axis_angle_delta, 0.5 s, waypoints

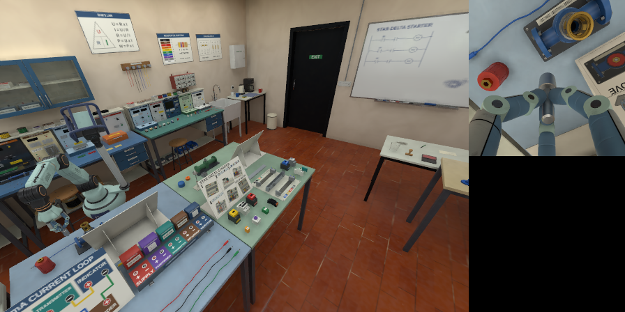R 504 85 1093, 0 0 -100, 50 87 0, 5, tips 0 -9 146, 10 5 146, -10 6 146. Base. Camera 1438 863 1894, -83 22 -52, 29 95 -7

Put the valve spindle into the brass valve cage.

position: -7.4 5.0 0.5; rotation: 0.28 0.96 0.07 0.3; gripper: 2.5; thumb: 0.0 2.4 -1.6; index: -2.9 -1.7 -2.5; middle: 3.1 -1.7 -2.6
base: 0.0 0.0 0.0
